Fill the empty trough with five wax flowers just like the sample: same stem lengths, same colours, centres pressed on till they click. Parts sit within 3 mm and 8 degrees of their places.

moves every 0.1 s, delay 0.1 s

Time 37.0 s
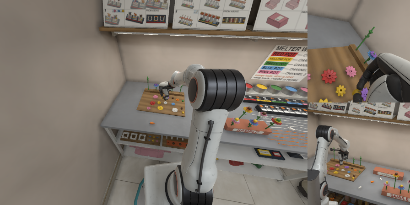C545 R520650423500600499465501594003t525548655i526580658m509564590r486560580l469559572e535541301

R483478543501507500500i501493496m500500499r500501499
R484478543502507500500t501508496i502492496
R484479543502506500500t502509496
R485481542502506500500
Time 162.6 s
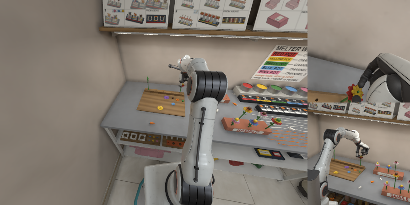C545 R568638446500600500557500582012t525542655i525586657m509564589r485561579l469559572e540550316

Rt500501500i500499500
Rt500499500i500501500
Rt500499500
Rt500498500i500502500
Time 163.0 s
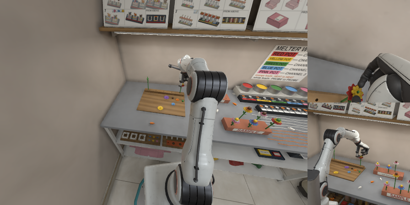C545 R568638446500600500557500582014t525541655i525587657m509564589r485561579l469559572e540550316

Rt500497500i500503500
Rt499494500i499508500m500499502r500499502l500499502
Rt499496500i499508500m500499508
Rt499498500m500499508r500497509l501497507
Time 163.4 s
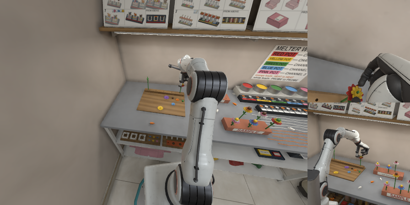C545 R568638446500600500557500582020t525537655i525593657m509564590r485560580l468559573e540550316

Rt499501500m500500509r500498506l501499504
Rm500499508l501498508
Rm500499507r500500503l501499506
hold
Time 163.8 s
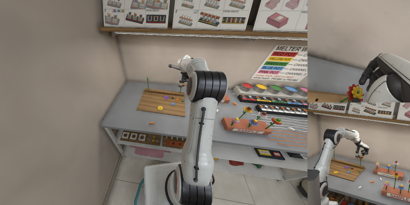C545 R568638446500600500557500582021t524537655i524597657m509562603r486558588l469556582e540550316

Rr500500503
Rm500500501r500500503l501500501
Rr500500503l501500501
R500498499r500500503
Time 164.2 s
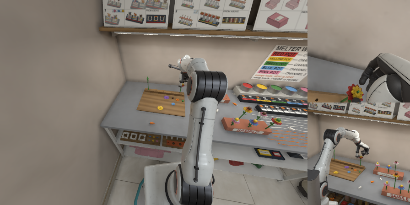C545 R568638446500600500557500582021t524537655i524597657m509562605r486558592l470556584e540550316

R500489499
R501480498
R504481492
R508491485500501500500
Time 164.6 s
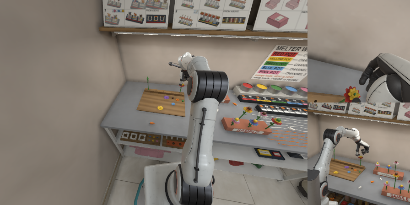C545 R568633445500600500557500582021t524537655i524597657m509562605r486558593l470556585e540549315

R512506476500502500500
R515518469500502500500
R511529467500502500500
R504536470500503500500
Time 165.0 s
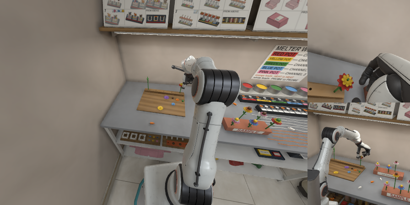C545 R573637435500600501559499581021t524537655i524597657m509562605r486558593l470556585e541544308

R499540473
R498540475499502500500
R498532479
R498523485
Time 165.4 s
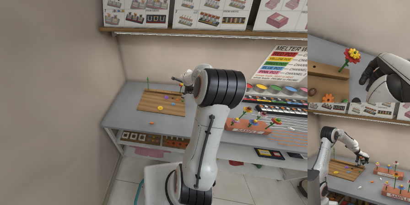C545 R573656423500600500561500579021t524537655i524597657m509562605r486558593l470556585e541542304

R499511492500501500500
R500503497
hold
hold
R497505501i500499499
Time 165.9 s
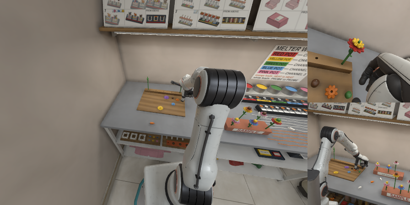C545 R572659421500600501562500578021t524537655i524597657m509562605r486558593l470556585e541542304

R495511503t500503499i500497499m500500499r500500499l500500499
R496515503t500502500i500497500m499500500r500500501l500499500
R498515501i500499500l501500500
R499513500t500503499i500497499m500500498r500500498l501500498
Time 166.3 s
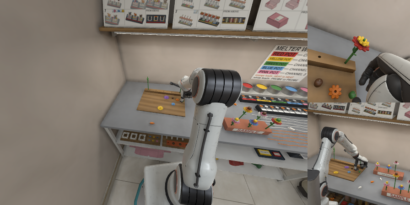C545 R571663422500600500562500578018t524539654i524595656m509562605r486557593l470555584e541544307

R500510499500500500500t500499500i500499500m500500501r500499500l501500500
R500505499t500501499i500498499m501500500r500500499
Rt500500501i500499501m500500502r500500502l500500501
Rt500501500i500499500m500500501r500500501
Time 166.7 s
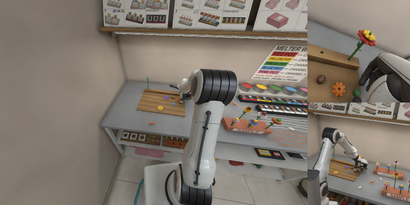C545 R571668423500600500562500578017t524539654i524593656m509562605r486557593l470555584e541545309

Rt501503499i501497499m500500497r500500497l500501498
Rt500502500i500498500m500501500r500500501l500500501
Rt500504500i500496500m500500501r500500501l500500501
Rt500503501i500496501r500500502
Rt500503500i500496500
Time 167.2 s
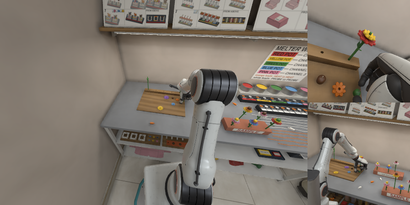C545 R571668423500600500562500578013t524542654i525591656m509562604r486557594l470555585e541545309

Rt500503500i500495500
Rt500503500i500495500
Rt500503500
Rt500503500i500495500
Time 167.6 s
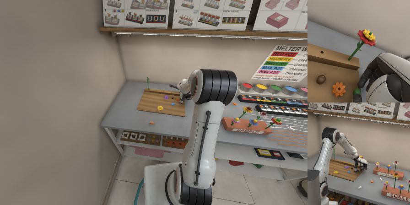C545 R571668423500600500562500578006t524546655i525585657m509561605r486557594l469555585e541545309

Rt500503500i501495500
Rt500504500i501495500
Rt500499500i500499500
Rt500502498i500497498m500500499r500500499l501500499
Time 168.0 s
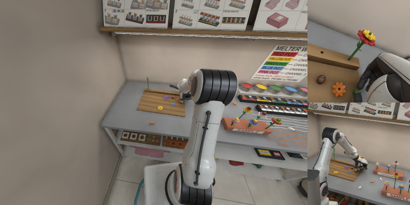C545 R571668423500600500562500578002t524548655i526581657m509561605r486557594l469555585e541545309

Rt501505497i501494496m500500496r500500496l501500496
Rt501508497i501493496m500499495
Rt501508497m500500495r500500496l501501496
Rt501509496i501492496m500500495r500500496l501501496
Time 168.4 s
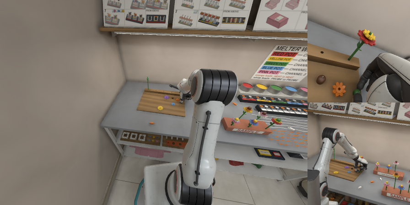C545 R571668423500600500562500578002t524548655i526581657m509561601r486557590l470555581e541545309

Rm500500495r500500496
Rm500500496r500501496l501501497
Rm500500496r500501496l500501497
Rm500500496r500501496l500501497
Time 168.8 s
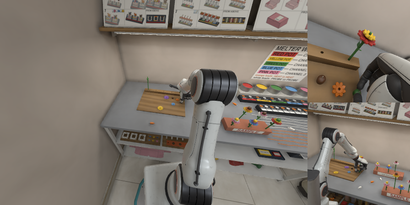C545 R571668423500600500562500578002t524548655i526581657m509561596r486557586l470557578e541545309

R500497499m500500496r499501496l500501497
R500488500
R501477501m500501497r499501497l500501498
R502466507
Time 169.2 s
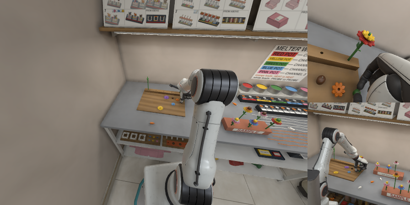C545 R571666423500600500562500578002t524548655i526581657m509561592r486558582l470558574e541545308

R503460513m500502498r500502498l500501499
R503454517
R503454517
R500457519
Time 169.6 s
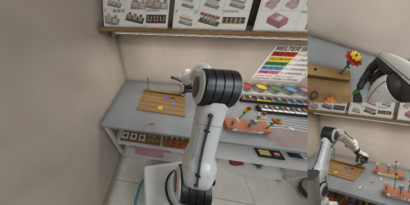C545 R572647429500600500562500578003t524548655i526581657m509563589r486560580l469559573e541543305

R497460523
R492465527
R490471528
R492480522
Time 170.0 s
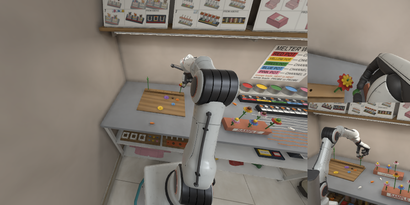C545 R571633438500600500562500578003t524548655i526581657m509563589r486560580l469559573e540545309

R494486515
R496491508
R498495504t501507498i501495498m500501500r500502499
R500497501t501505498i501496498r500501500
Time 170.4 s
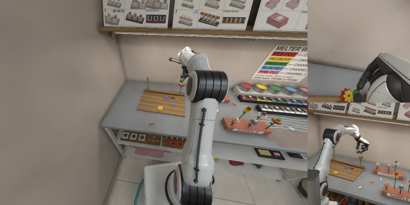C545 R568626445500600500562500578003t524548655i526581657m509563589r486560580l469559573e540549315

Rm500500502r500500501l501499501
R500499500t500504498m500499503r500499502
Rl501499502
R500499499
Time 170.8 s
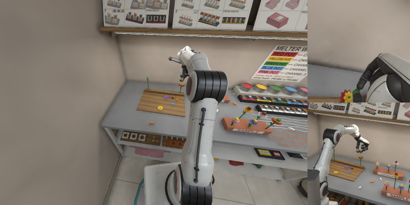C545 R568626446500600500562500578003t525548655i526581657m509563591r486560581l469558573e540549315

hold
hold
hold
R500507499
R500514498
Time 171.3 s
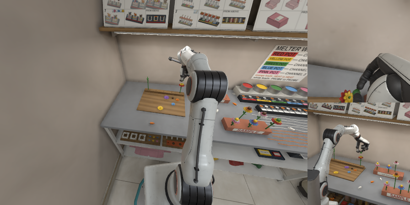C545 R568626446500600500562500578003t525548655i526581657m509563592r486560582l469558574e540549315

R500517498t500505498m500500501r499500501
R501513499r499500500
R501509499m499500500
R500507499m500500499l500500499
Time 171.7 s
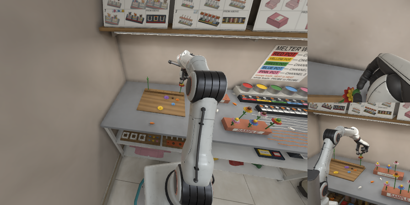C545 R568633446500600500562500578003t524548655i526581657m509563592r485560582l469558575e540550316

R500504499
hold
hold
hold
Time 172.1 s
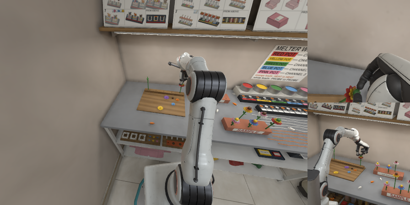C545 R568635446500600500562500578003t524548655i526581657m509563591r485560582l469558574e540550316

hold
R500501499i501495498
R500504499t501508496i501493496r500501499
R500507499t501509496i501492496m500501499l501501499
R500510499t501510496i501491496m500501498r500501498
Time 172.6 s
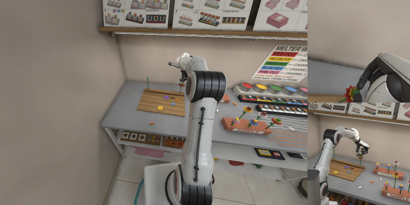C545 R568635446500600500562500578003t524548655i526581657m509563591r485560581l469558574e540550316

R500513498t501511496i502489496
R500514498t501513495i502488495l500500499
Rt502514495i503487494
Rt502515494i503485493r500501499
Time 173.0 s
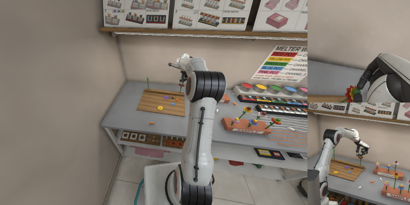C545 R568636447500600501562499579003t524548654i526581656m509564590r486561580l469559573e540550317

R499509497t502516493
R499505497
R500501497
R500498498
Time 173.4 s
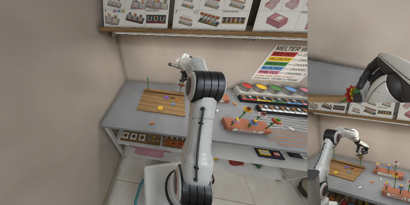C545 R568636446500600501562500578003t525548655i526581657m509564590r486561579l468559572e540550316

R500498498
hold
Rt501515493i502487493m500500499
Rt501510495i501491495l501501500
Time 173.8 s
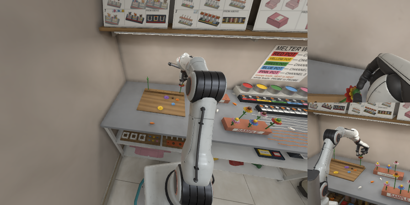C545 R568635446500600500562500578003t525548655i526581657m509564589r486561579l468559572e540550316

Rt501508496i501493496
hold
hold
hold
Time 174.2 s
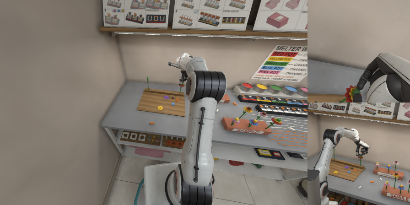C545 R568635446500600500562500578003t525548655i526581657m509564589r486561579l469560572e540550316

hold
R500497499
R500495499
R500492499
R500490499
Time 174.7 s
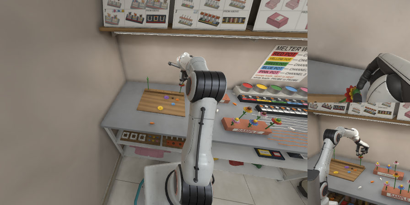C545 R568634446500600500562500578003t525548655i526581657m509564589r486561579l469560572e540550316

R500491499
R500493499
hold
hold
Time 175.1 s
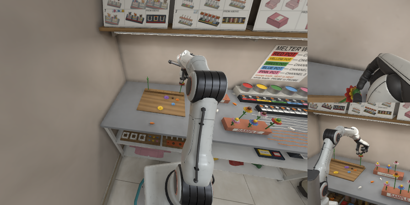C545 R568631446500600500562500578003t525548655i526581657m509564589r486561579l469560572e540549315

hold
hold
R501487498
R503476496
R512474492t500509496i501492497
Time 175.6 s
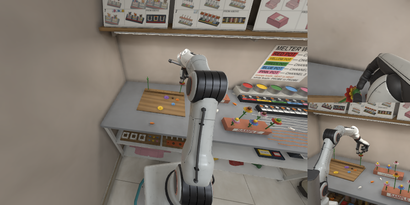C545 R568628445500600500562500578003t525548655i526581657m509564589r486561579l469560572e540549315

R523483486i501493497
R536493478499499501500
R544500472i502492496
R547501468499499501500
